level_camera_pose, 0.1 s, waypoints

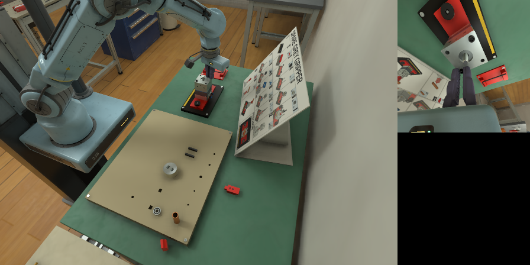R 33 509 718, 0 100 0, -75 0 66, 7. Base. Camera 602, -1 77 64, 100 2 0
R508627429500600500425500566007 B500500500

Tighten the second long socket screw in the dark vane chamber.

R509627429500600500499500600000 B500499500
